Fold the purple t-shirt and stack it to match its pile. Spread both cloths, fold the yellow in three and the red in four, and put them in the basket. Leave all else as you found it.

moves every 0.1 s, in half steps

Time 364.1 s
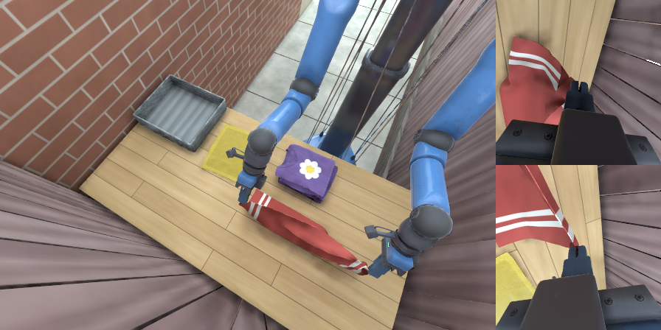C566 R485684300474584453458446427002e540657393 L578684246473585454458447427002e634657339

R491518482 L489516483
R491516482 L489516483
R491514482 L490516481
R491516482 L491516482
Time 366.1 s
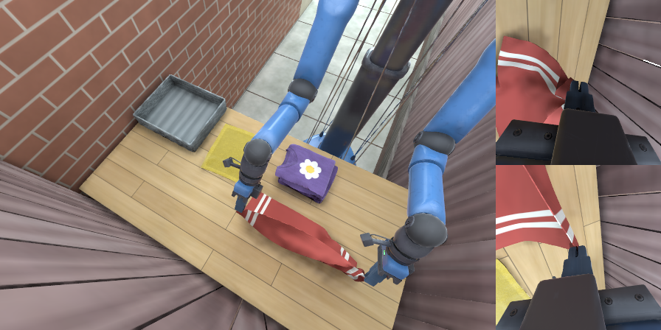C566 R482688296474584453458446427002e539655390 L576684242472583452458444428002e632656336

R510478519 L511462521
R510480519 L511462521496500502500
R510482519 L512462523
R511480521 L513462525498498501500
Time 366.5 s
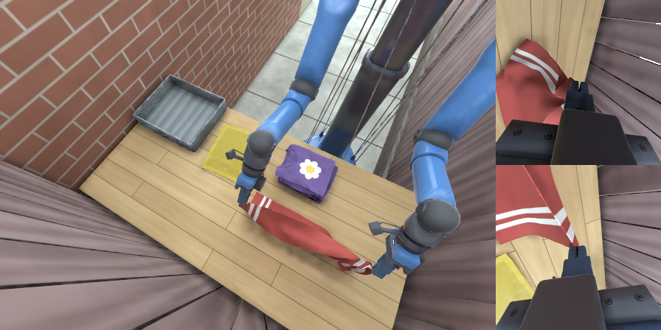C566 R485684300473584453458446427002e540657393 L578676247471582450459442429002e634658340

R513478520 L511460524496498502500
R513480520 L512466526495500503500
R509482518 L513472525495500503500
R509484518 L513472525496500502500
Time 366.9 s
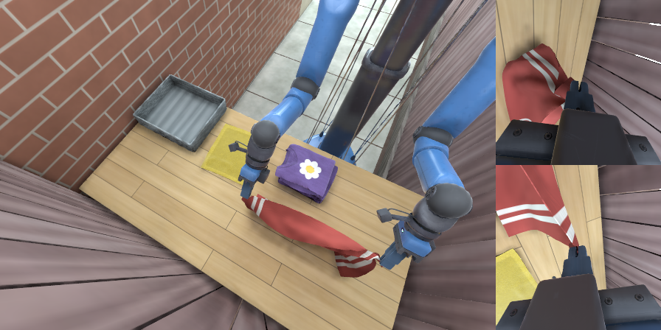C566 R487679305474584453458446427002e542658396 L581668252469579447460439431002e636659343

R509484518 L514474526496500502500
R509484518 L512474526495500503500
R509482518 L512472527495500503500
R510482519 L514472526495500503500
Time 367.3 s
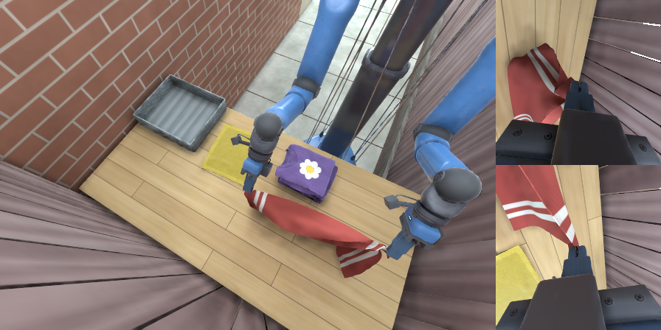C566 R489676308474584453458446427002e543659398 L584663257468577445461437433002e638661347

R510482519 L514472526495500503500
R509484518 L512472527496500502500
R510484515 L512472527495500503500
R509484516 L514476531495500503500
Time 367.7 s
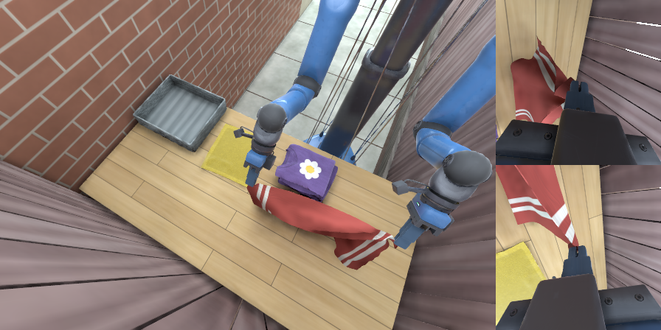C566 R492672312474584453458446427002e544660400 L587656264466574442463433436002e640663351

R509484518 L516478534493500504500
R509484518 L517476536492500507500
R511484517498500501500 L518476538492500507500
R509484518 L518476538493500504500
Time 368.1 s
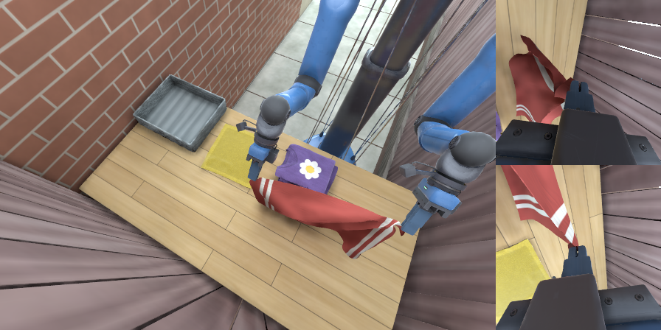C566 R494669316473584453458446427002e545661402 L590652271464570439465429439002e644664358

R509484516 L517478536493500504500
R505490509 L511486521
L503496505
hold
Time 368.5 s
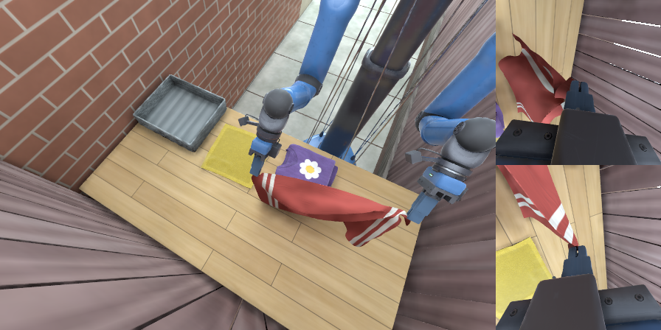C566 R495666318473584453458446427002e546661403 L594648277462567436467426442002e647665362

hold
hold
hold
hold
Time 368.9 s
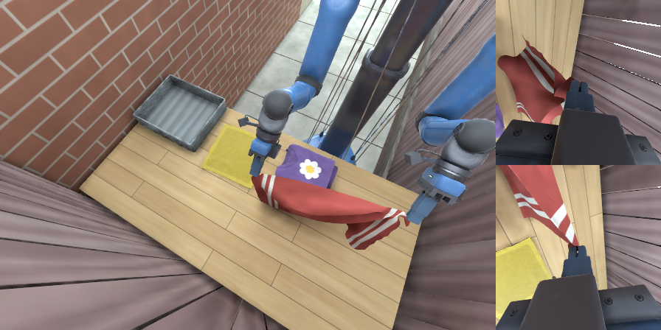C566 R495667318473584453458446427002e546661403 L593648277463567436467426442002e647665362

hold
hold
L500500500
hold
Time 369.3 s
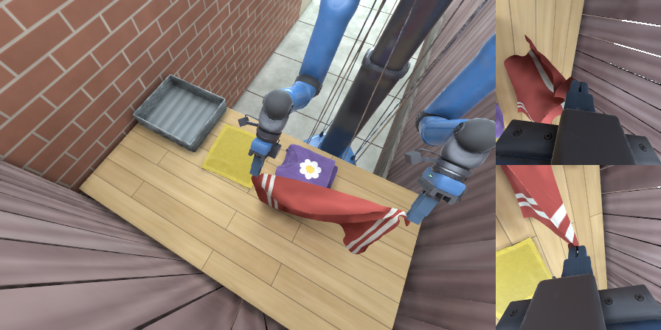C566 R495667318473584453458446427002e546661403 L593648277463567436467426442002e647665362

hold
hold
hold
hold
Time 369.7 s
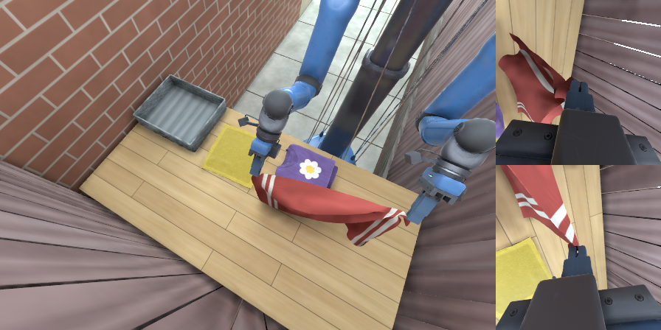C566 R495667318473584453458446427002e546661403 L593648277463567436467426442002e647665362

hold
hold
hold
hold
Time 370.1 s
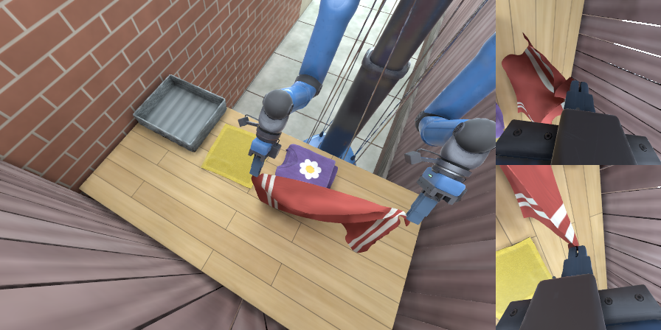C566 R495667318473584453458446427002e546661403 L593648277463567436467426442002e647665362

hold
hold
hold
hold
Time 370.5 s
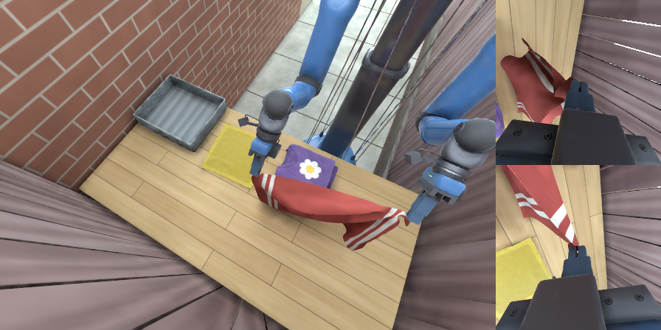C566 R495667318473584453458446427002e546661403 L593648277463567436467426442002e647665362

hold
hold
hold
hold
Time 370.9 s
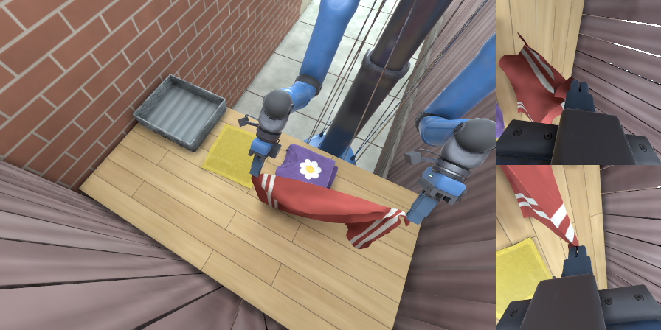C566 R495667318473584453458446427002e546661403 L593648277463567436467426442002e647665362

hold
hold
hold
hold
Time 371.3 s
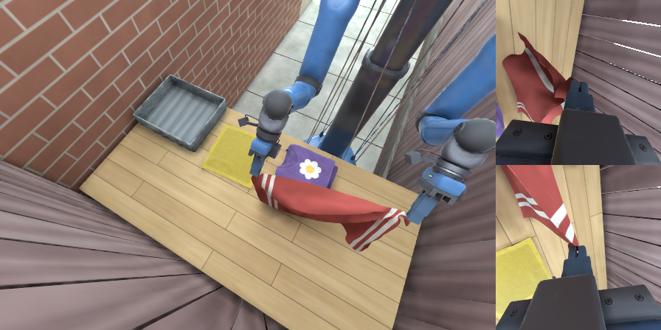C566 R495667318473584453458446427002e546661403 L593648277463567436467426442002e647665362

hold
hold
hold
hold
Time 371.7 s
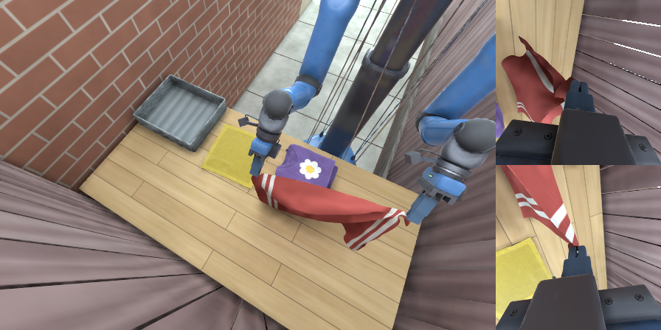C566 R495667318473584453458446427002e546661403 L593648277463567436467426442002e647665362

hold
hold
hold
hold
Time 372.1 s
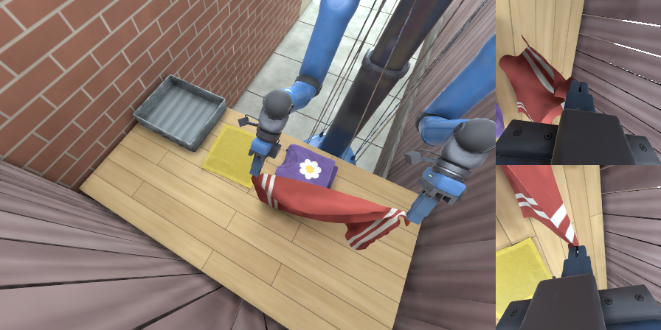C566 R495667318473584453458446427002e546661403 L593648277463567436467426442002e647665362

hold
hold
hold
hold
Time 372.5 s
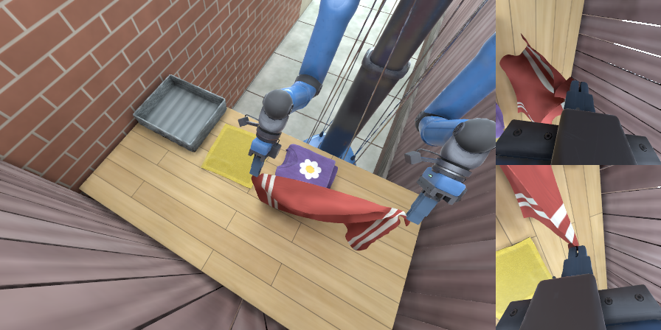C566 R495667318473584453458446427002e546661403 L593648277463567436467426442002e647665362

hold
hold
R500500500 L500508496
R499502498 L501516488502500499500
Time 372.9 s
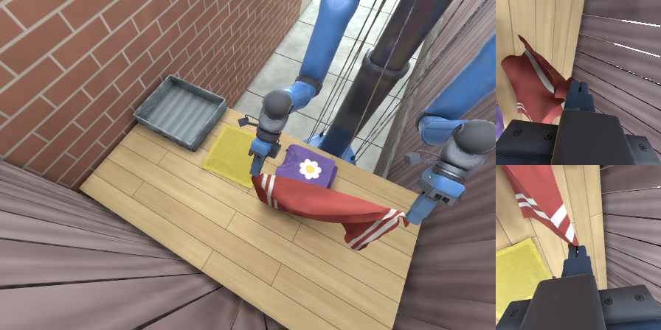C566 R495667318473584453458446427002e546661403 L593649276462567436467426442002e647665362

R498502496 L500518487
R498502496 L500518487502500499500
R498502496 L501518488502500499500
R498504496 L501518488504500498500
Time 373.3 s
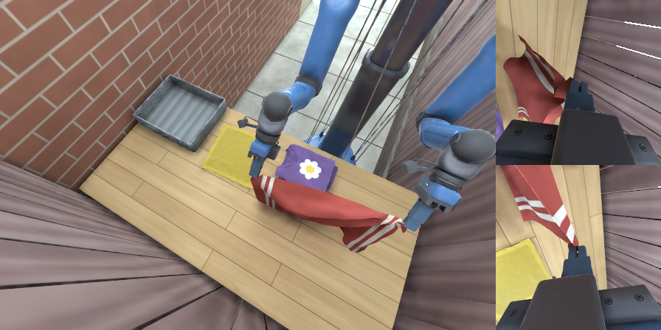C566 R495667317473584453458446427002e546661402 L593654273463569437466427440002e647665362

R497506495 L497516486
R496506493 L492514481502500499500
R495506491 L490512478502500499500
R495508491 L490514478504500498500
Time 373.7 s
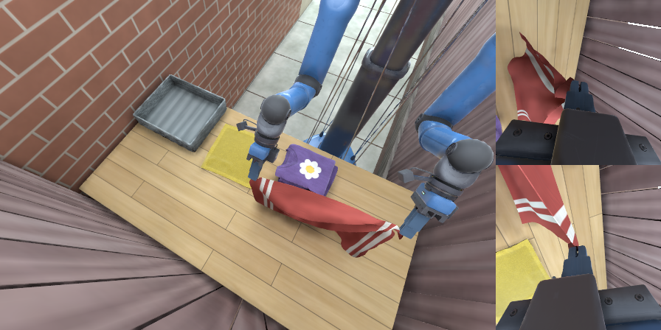C566 R494669315473584453458446427002e545661402 L592657269464570439465429439002e646665359

R495508491502500499500 L490514481
R496506493 L491512482502500499500
R494508494 L492512481502500499500
R493510492 L492512481502500499500
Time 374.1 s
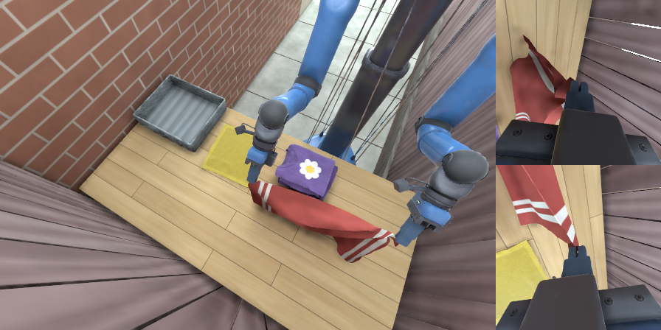C566 R493671314474585454458447427002e545661401 L589660264465572440464431438002e644664356

R495508491 L491510482502500499500
R495510491 L491512482502500499500
R495510491 L491512484504500498500
R495510491 L491512484
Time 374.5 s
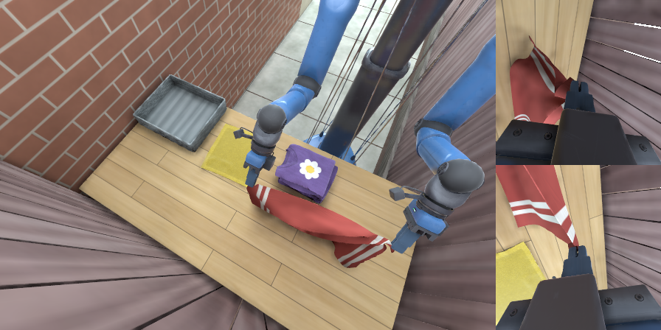C566 R491673312474584453458446427002e544660400 L587663261466574442463432436002e642663353

R495510491 L491512482502500499500
R495508491 L491512482502500499500
R495508491 L491510482502500499500
R495510491 L491512484502500499500
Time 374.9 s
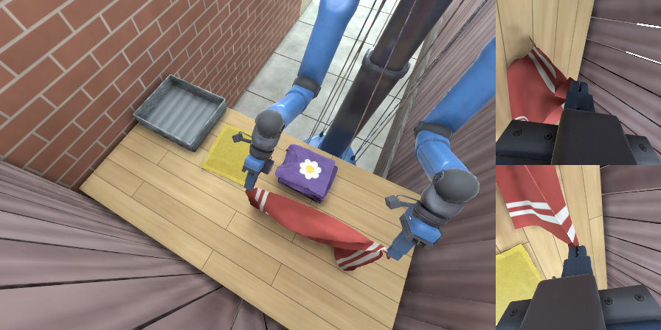C566 R490676310474584453458446427002e544660399 L585666257466575443463434435002e640662350

R494510489 L491514484502500499500
R493512488 L491516484502500499500
R493512488 L491516484502500499500
R494514489 L491516484502500499500
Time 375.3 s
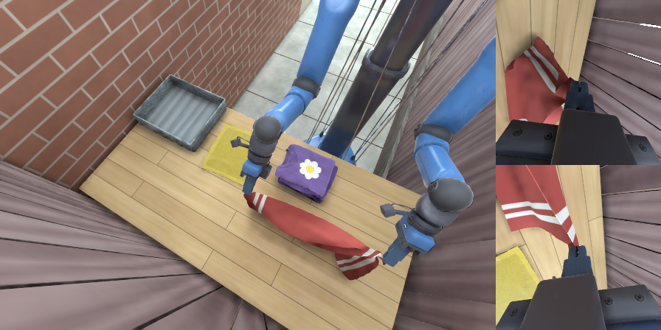C566 R489679307474585453458447427002e543659398 L583669253467576444462435434002e639661347

R493512488 L491516484502500499500
R492512489 L491516484502500499500
R492512489 L491518484502500499500
R494512489 L491518484502500499500
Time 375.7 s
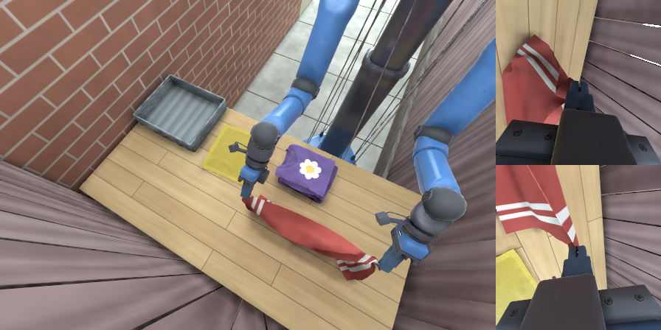C566 R487681304474584453458446427002e542658396 L581674249468577445462436433002e637660345

R494512489 L491516484502500499500
R493512488 L491516484502500499500
R493512488 L491516484502500499500
R494512489 L492516486502500499500
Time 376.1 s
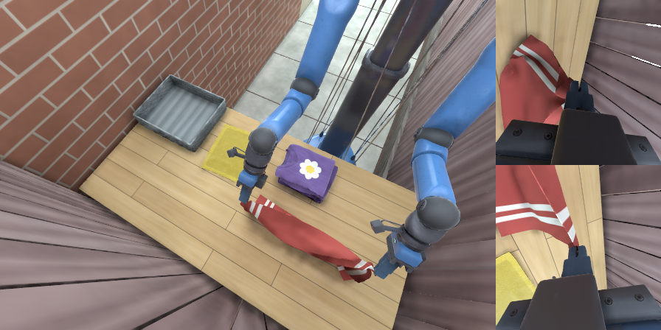C566 R486684301474585453458447427002e541658395 L579677246468578446461438432002e636659342

R496508493 L496510493
L499502498
hold
hold
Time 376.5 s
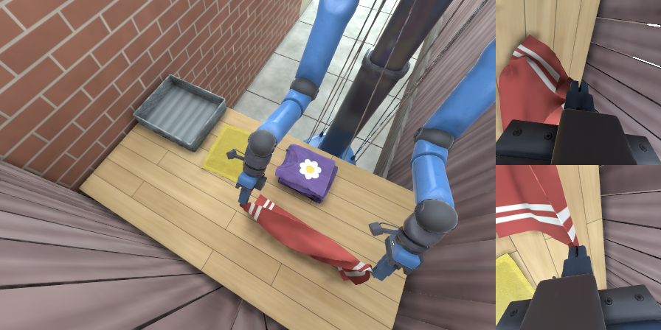C566 R485685301474584453458446427002e541657394 L579678245469578447461438432002e635659341

hold
hold
hold
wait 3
R505484509 L506486511
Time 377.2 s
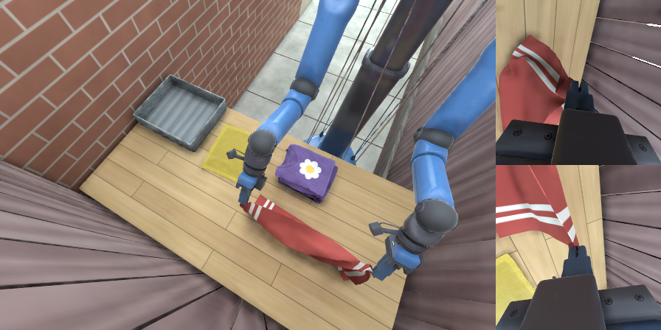C566 R485685301474584453458446427002e541657394 L579678245469578447461438432002e635659341

R509470516498500501500 L511474521498500501500
R510466519496500502500 L513468525496500502500
R510466519496500502500 L514470526496500502500
R510466519496500502500 L513470525496500502500
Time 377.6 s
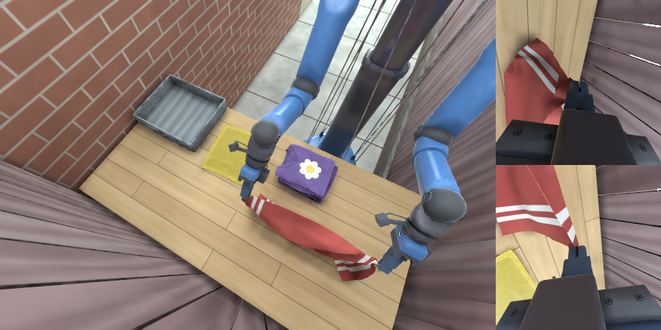C566 R487679304473583452458445428002e542659396 L581673249468577445461437433002e637660345

R509468518496500502500 L514470522496500502500
R509468516496500502500 L514472522
R509466518496500502500 L512470523496500502500
R512466518 L513470525
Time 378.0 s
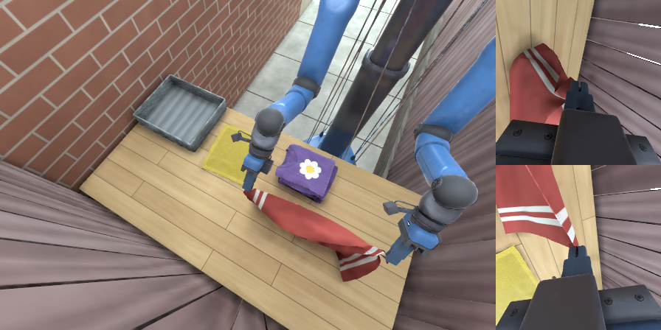C566 R489671308471581449459442429002e544660399 L584666255467575443462434435002e639662348

R512468518496500502500 L515472524496500502500
R510466519496500502500 L514474522496500502500
R511466521496500502500 L512480523496500502500
R511466521495500503500 L511482521
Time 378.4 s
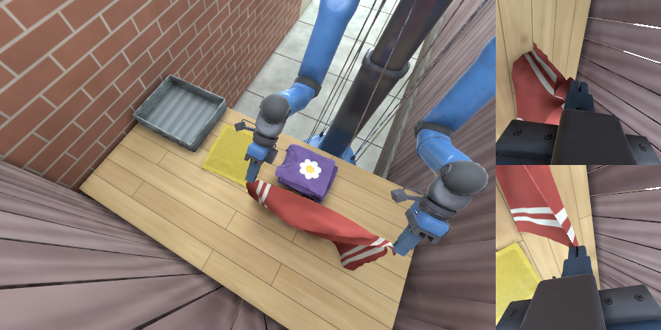C566 R492664313470580447460440431002e545661401 L587660260466573441463432437002e641663351

R511466521495500503500 L511482521496500502500
R511466521496500502500 L512482523
R512466523495500503500 L514482522496500502500
R514466522495500503500 L513480520
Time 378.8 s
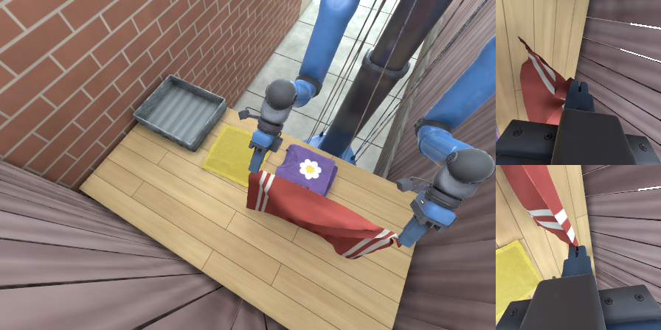C566 R495656317469577444461436433002e546662403 L590656265465571439464430438002e643664354

R513466520495500503500 L511482521496500502500
R511466521496500502500 L512482523496500502500
R511466521496500502500 L512482523496500502500
R511468521493500504500 L511488521
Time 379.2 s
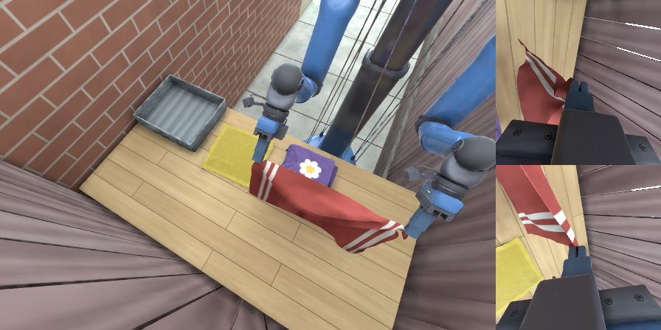C566 R498649322467574442463433436002e547662404 L593652270464569438465428440002e645665358

R512470523491500505500 L510494519498500501500
R512472523493500504500 L510496519
R514472522493500504500 L510496522498500501500
R514470522491500505500 L509496520
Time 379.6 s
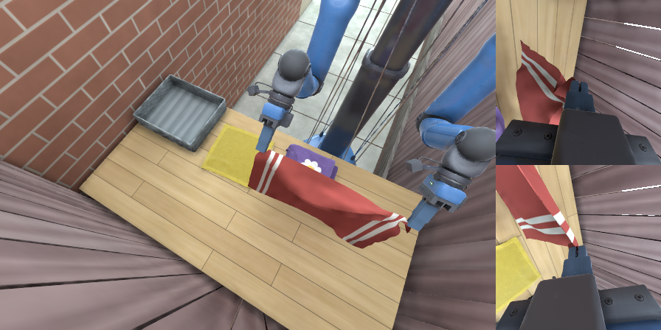C566 R500643327465570438465428440002e548663407 L595651274463568437466427441002e647665362

R514472522491500505500 L509496520498500501500
R512472523493500504500 L510496522496500502500
R511472521493500504500 L509498520
R507484512 L506498511
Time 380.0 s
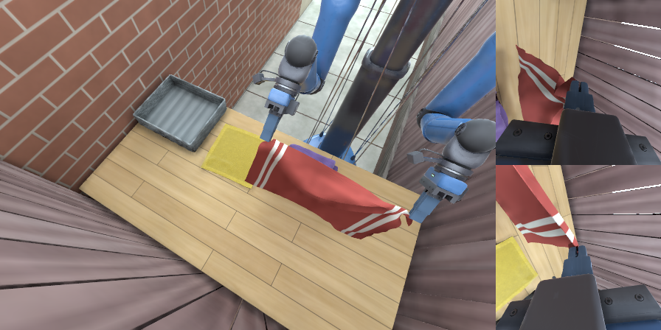C566 R503636332462565434467424444002e550664410 L597651279463567436466426442002e650666366

R502496504 L502498504
hold
hold
hold
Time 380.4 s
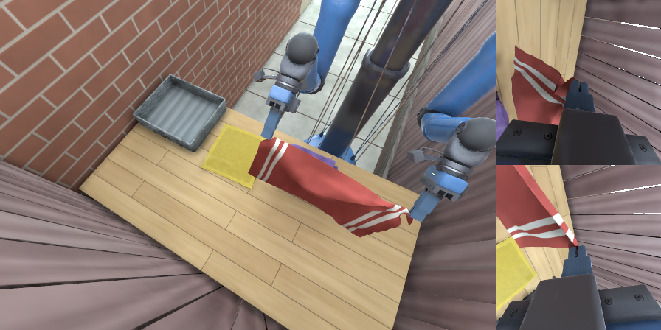C566 R503636332462564433468423445002e550664410 L597651279463567436466426442002e650666367

hold
hold
hold
hold
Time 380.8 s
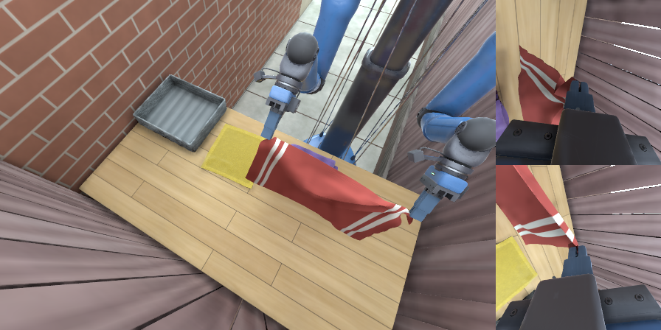C566 R503636332462564433468423444002e550664410 L597651279462567436466426442002e650666367

hold
hold
hold
hold
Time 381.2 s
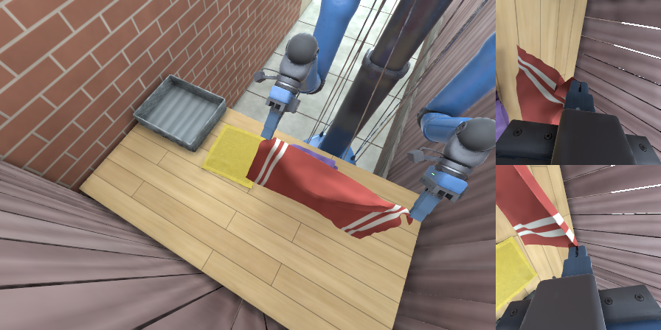C566 R503636332462564433468423444002e550664410 L597651279463567436466426442002e650666367

hold
hold
hold
hold
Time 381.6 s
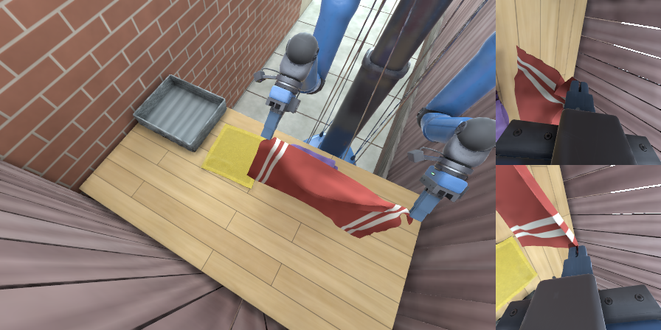C566 R503636332462564433468423444002e550664410 L597651279462567436466426442002e650666367

hold
hold
hold
hold
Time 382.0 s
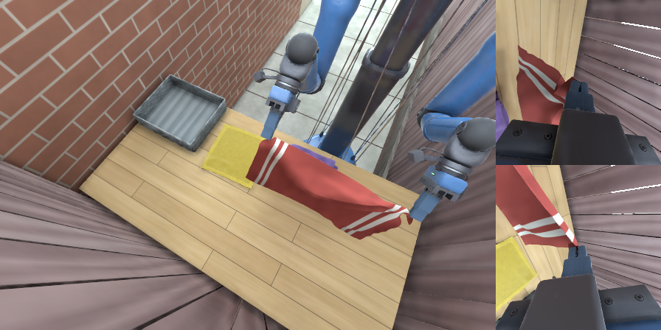C566 R503636332462564433468423444002e550664410 L597651279462567436466426442002e650666367

hold
hold
hold
hold
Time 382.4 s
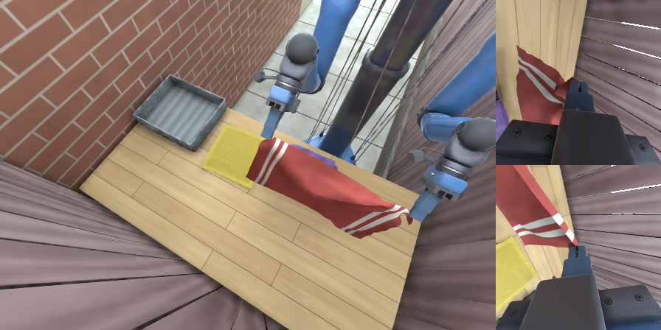C566 R503636332462564433468423444002e550664410 L597651279462567436466426442002e650666367

hold
hold
hold
hold
hold
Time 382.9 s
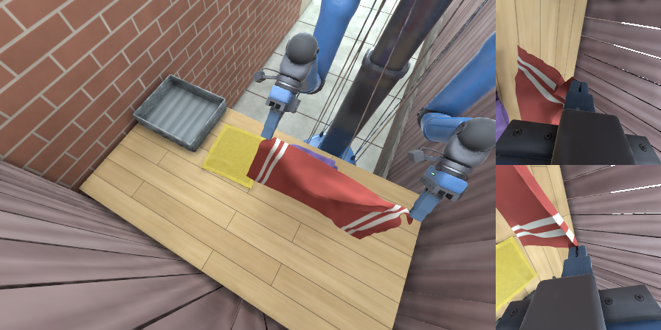C566 R503636332462564433468423444002e550664410 L597651279462567436466426442002e650666367

hold
hold
hold
hold
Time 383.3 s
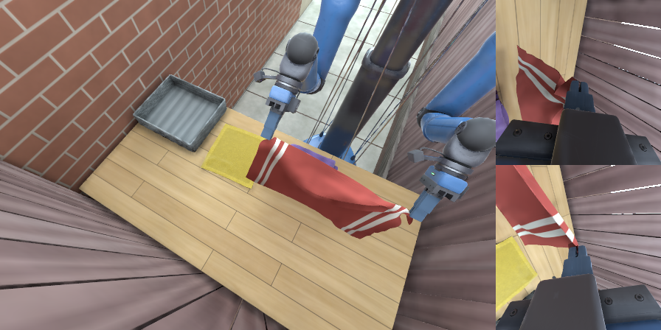C566 R503636332462564433468423444002e550664410 L597651279462567436466426442002e650666367

hold
R500510500 L499508498
R499520498502500499500 L497518495
R498524496504500498500 L497522495502500499500
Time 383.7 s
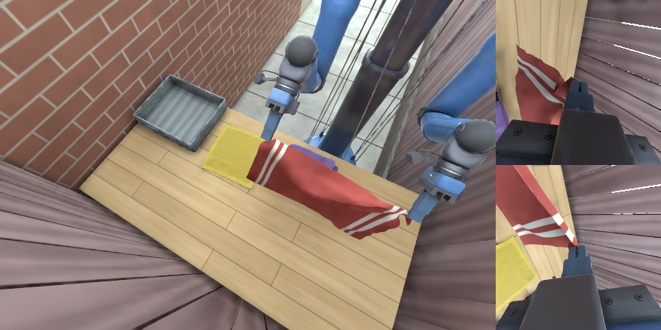C566 R503638332462565434467424444002e551664411 L597653278463567436466426442002e651666367

R498524496505500497500 L496520493
R496522493505500497500 L493516488502500499500
R493520488505500497500 L490514481504500498500
R491520484505500497500 L489512476
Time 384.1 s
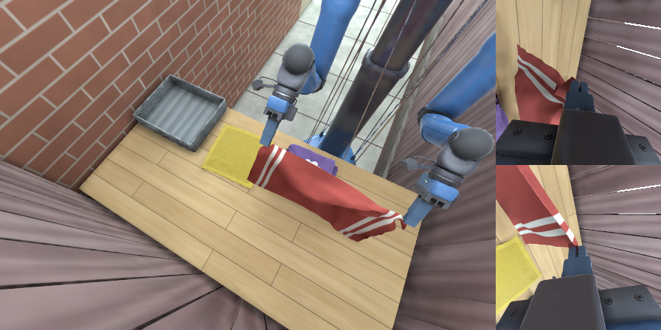C566 R502643330464568436466427441002e551664411 L595657276463569437465427441002e650666366

R491520484505500497500 L489512476502500499500
R492520486505500497500 L488510477504500498500
R492520489504500498500 L489510479
R492520489504500498500 L490510481502500499500
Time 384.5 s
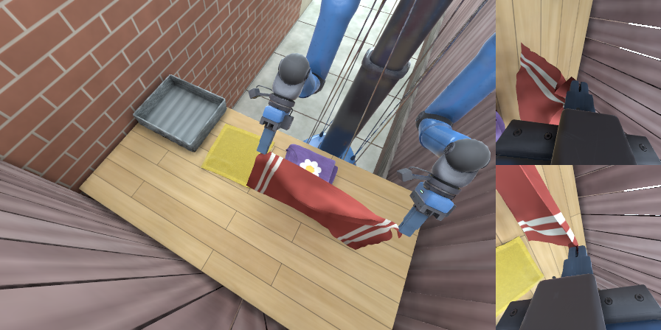C566 R501647327465571439464430439002e550664410 L593659271464570439465429439002e647665362

R493522488505500497500 L491512484504500498500
R492522486505500497500 L491512484
R492522486505500497500 L492512481502500499500
R492522486505500497500 L492512481504500498500
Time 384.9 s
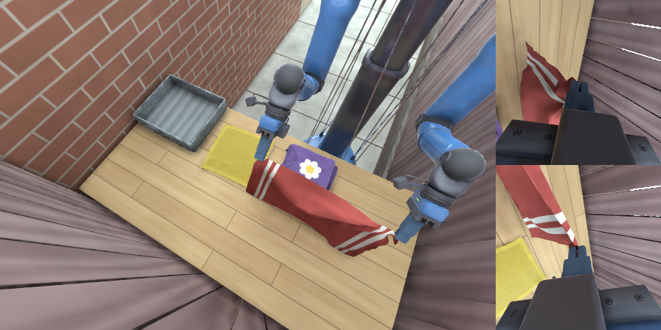C566 R499653324467574442463433436002e549663408 L591662267465572440464431438002e645665358

R493520488505500497500 L491510484
R493520488504500498500 L491510484502500499500
R493522488504500498500 L491512484504500498500
R491522487505500497500 L491512484
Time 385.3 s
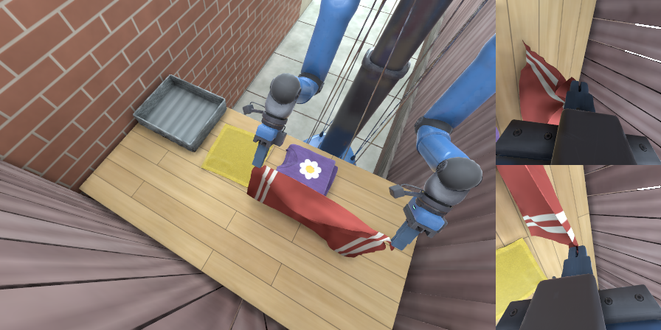C566 R497658321469577445461436433002e548663407 L589665263466574442463433436002e643664355

R489520483 L491514484504500498500
R490522481502500499500 L491516484
R490522481504500498500 L491516484504500498500
R491522482504500498500 L492516486
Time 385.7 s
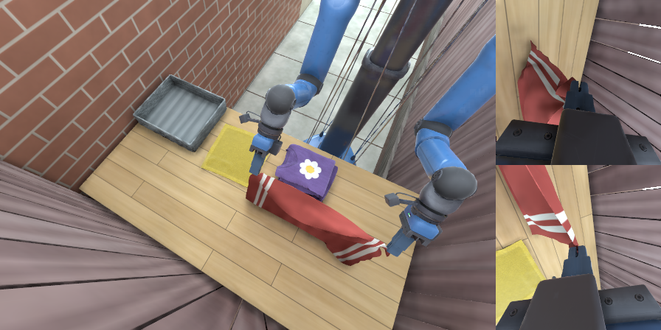C566 R495663317470579447460439432002e547662404 L587668259467576444462435434002e642663352

R491520482504500498500 L492514486504500498500
R489520483 L491514484
R489520483502500499500 L491514484502500499500
R491522482504500498500 L492516486504500498500
